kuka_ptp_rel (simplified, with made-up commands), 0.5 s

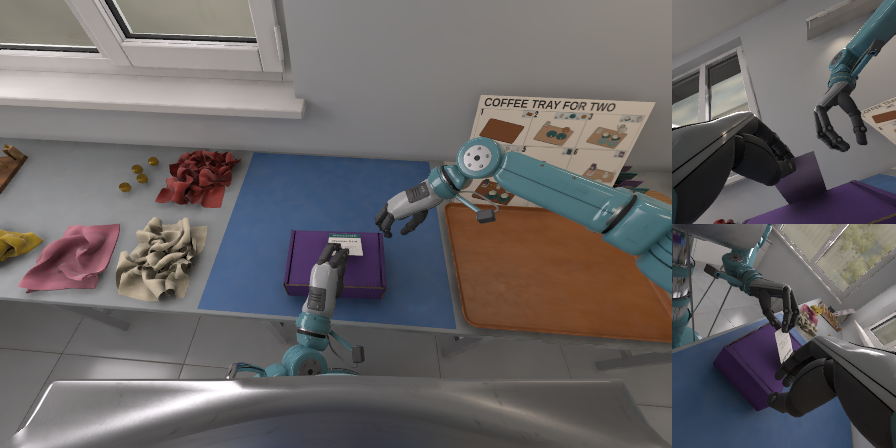R joints 60 43 -73 91 99 -60 -61, 437 -136 920, 0 5 -100, -8 100 5, 20, tips 15 29 124, 21 64 125, 4 64 125. L joints -5 11 -54 93 60 48 -45, 377 -16 920, 84 -37 -39, -47 -14 -87, 0, tips 15 -42 123, 19 -51 125, 4 -54 124. Torso joints 383. Base. Head 0 56. Camera 115 0 1427, 56 0 -83, 0 -100 0

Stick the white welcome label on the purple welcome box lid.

R: PTP_REL {A1 0.14, A2 -3.97, A3 -2.24, A4 -1.47, A5 -3.58, A6 -0.40, A7 0.89}
R: GRIP(20.3)
L: PTP_REL {A1 0.52, A2 -0.53, A3 -2.10, A4 -7.25, A5 -3.32, A6 5.06, A7 5.75}
L: GRIP(0.4)
